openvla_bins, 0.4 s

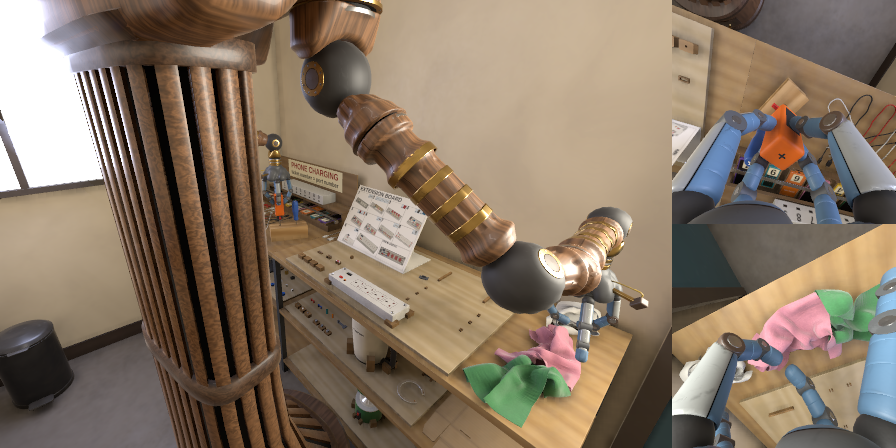R 616 263 809, 0 93 37, -86 -19 47, 13, tips 0 -16 163, 146 0 158, 0 16 163, -146 0 158. L -289 -117 1548, 1 93 36, -97 10 -23, 35, tips 0 25 179, 27 -1 178, 0 -30 179, -27 0 178. Camera 677, 0 -93 -37

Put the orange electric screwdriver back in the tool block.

128 128 128 128 128 128 17 128 128 128 128 128 128 128 128 128 128 128 128 128 136 132 128 128 128 28 126 149 141 160 131 150 127 93 154 100 129 146
